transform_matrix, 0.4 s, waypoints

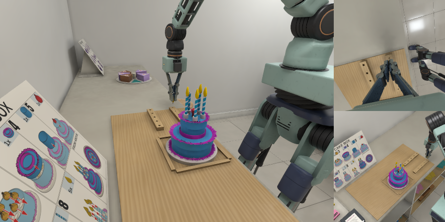R 413 -291 80, 1 0 -100, -100 1 -1, 3. Base. Camera 708 508 383, -29 -87 -40, -95 31 2
matrix: -0.012 -1.000 0.005 0.413 -1.000 0.012 -0.003 -0.291 0.003 -0.005 -1.000 0.080; gripper: 0.003
base: 0.000 0.000 0.000

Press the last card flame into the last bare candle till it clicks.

matrix: -0.011 -1.000 0.001 0.436 -1.000 0.011 -0.002 -0.161 0.002 -0.001 -1.000 0.179; gripper: 0.000
